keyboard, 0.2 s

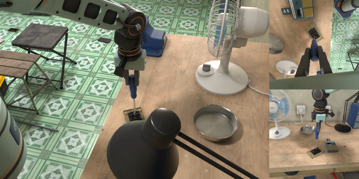R -38 593 640, 0 100 0, -98 0 18, 19. Camera 775, -4 69 72, 100 5 0

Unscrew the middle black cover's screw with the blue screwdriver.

> d2 q26 x19
